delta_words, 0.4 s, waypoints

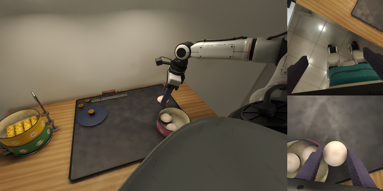R 96 449 519, -23 97 4, 15 -1 99, 53. L -250 82 20, 0 100 0, 61 0 79, 128. Base. Head -53 39. Camera 552, 0 63 77, 100 0 0

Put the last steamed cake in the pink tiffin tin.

R right 79 up 2 near 77 tipnear 1 ccw 26 close 1 L right 0 tipaway 0 B500500500
